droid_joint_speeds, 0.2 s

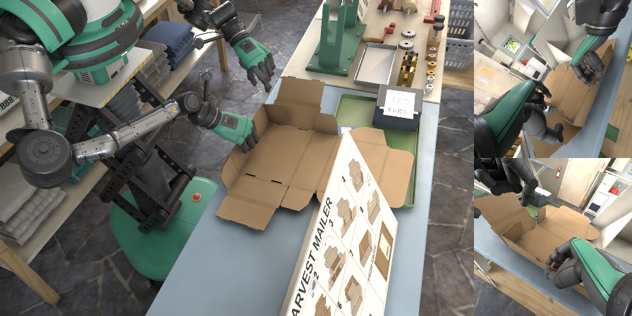R joints 56 49 -81 117 26 -51 81, 450 -39 59, 2 34 -94, 99 11 6, 3, tips 19 35 123, 23 55 125, 3 53 124, -12 50 121, -28 53 109. L joints 19 37 -31 130 25 -67 10, 453 84 147, 32 -1 -95, -76 60 -26, 40, tips 15 -9 115, 15 -84 116, 6 -44 74, -10 -40 66, -21 -39 60. Torso joints 334. Base. Camera 778 -721 784, -32 61 -73, 92 39 -9

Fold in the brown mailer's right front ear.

[0.04, 0.07, 0.04, 0.14, 0.08, -0.10, -0.01, 0.71, -0.015, -0.077, 0.007, -0.005, 0.073, -0.001, 0.000, 0.064, 0.005, 0.000, 0.074, 0.005, 0.000, 0.076, 0.000, 0.20, -0.18, 0.09, -0.12, 0.22, -0.54, 0.29, 0.59, 0.000, 0.000, 0.000, 0.000, 0.000, 0.000, 0.000, 0.000, 0.000, 0.000, 0.000, 0.000, 0.000, 0.000, 0.000, 0.000, 0.000, 0.000, 0.00]
